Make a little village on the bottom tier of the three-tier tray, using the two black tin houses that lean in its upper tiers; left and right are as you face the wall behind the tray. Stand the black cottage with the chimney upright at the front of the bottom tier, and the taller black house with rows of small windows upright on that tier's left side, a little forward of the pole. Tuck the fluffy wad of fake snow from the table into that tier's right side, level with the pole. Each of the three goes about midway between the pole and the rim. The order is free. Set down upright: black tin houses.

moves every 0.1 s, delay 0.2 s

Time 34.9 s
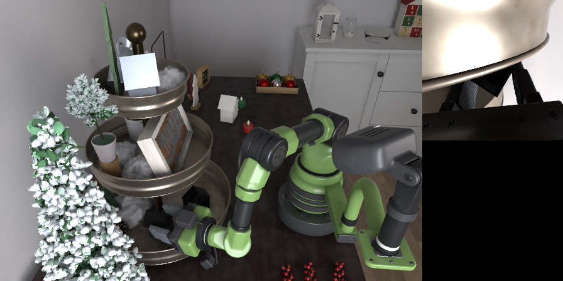C534 R470643387413517546457520412049

R497505510487502502500
R497507508489502501500
R497510506491502501500
R498512505494501500500
R499510502
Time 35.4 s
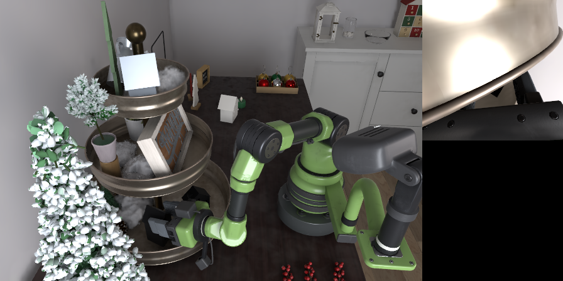C534 R469645391414523545454499411049

R500506501499500500526
hold
R500501500
hold
hold
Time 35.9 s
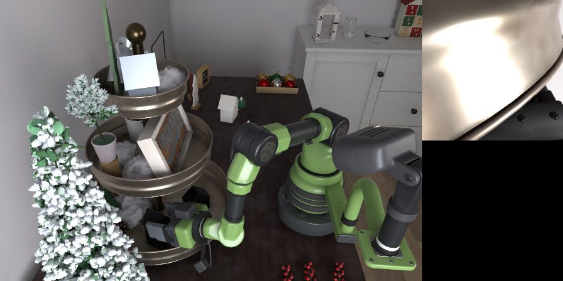C534 R468649393414526544453493412075

hold
R510495496
R521490491
R533482487499499499500
R539477487498498498510
R542474488496496496500
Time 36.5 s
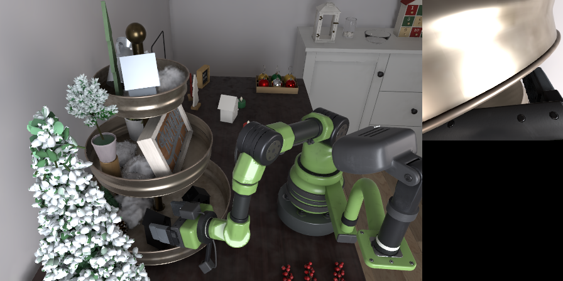C534 R472647391414526544453493412075

R541475490496495496511
R536477492495494495500
R530481494496495496500
R519487497497496497500
hold
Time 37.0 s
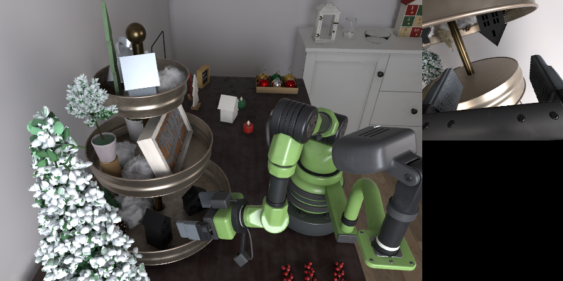C534 R489636386413533536459490409094

hold
hold
hold
hold
hold
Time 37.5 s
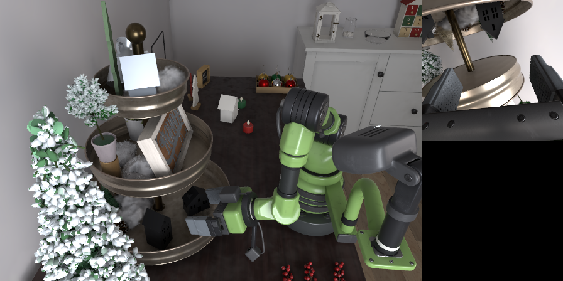C534 R493634385413535533461489409094

hold
hold
hold
hold
hold
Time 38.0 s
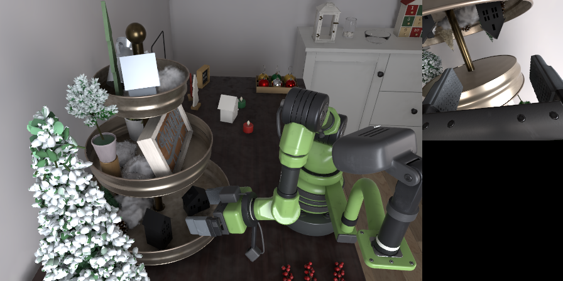C534 R493634385413535533461489409094

done
